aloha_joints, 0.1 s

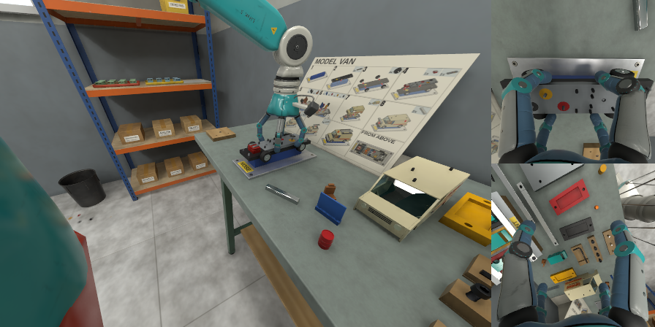R joints 77 76 -53 126 106 -98 -21, 354 -276 254, 0 0 -100, 0 100 0, 126, tips 0 -73 123, 72 0 123, 0 72 123, -72 0 123. L joints 91 51 -107 82 -75 61 -112, 525 270 62, 0 1 -100, -90 -43 0, 83, tips 0 48 123, 48 0 123, 0 -48 123, -48 0 123. Torso joints 486. Base. Head 42 32. Camera 144 59 252, 63 56 -53, 66 -75 0
[1.584, 0.890, -1.869, 1.431, -1.303, 1.068, -1.947, 0.66, 0.000, 0.048, 0.123, 0.048, 0.000, 0.123, 0.000, -0.048, 0.123, -0.048, 0.000, 0.123, 1.339, 1.332, -0.928, 2.199, 1.844, -1.716, -0.374, 1.00, 0.000, -0.073, 0.123, 0.072, 0.000, 0.123, 0.000, 0.072, 0.123, -0.072, 0.000, 0.123, 0.486, 0.000, 0.000, 0.000, 0.725, 0.557]

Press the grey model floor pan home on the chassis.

[1.592, 0.897, -1.865, 1.435, -1.298, 1.078, -1.949, 0.65, 0.000, 0.048, 0.124, 0.048, 0.000, 0.123, 0.000, -0.048, 0.124, -0.047, 0.000, 0.123, 1.338, 1.332, -0.928, 2.199, 1.843, -1.716, -0.374, 1.00, 0.000, -0.073, 0.123, 0.072, 0.000, 0.123, 0.000, 0.072, 0.123, -0.072, 0.000, 0.123, 0.487, 0.000, 0.000, 0.000, 0.724, 0.557]
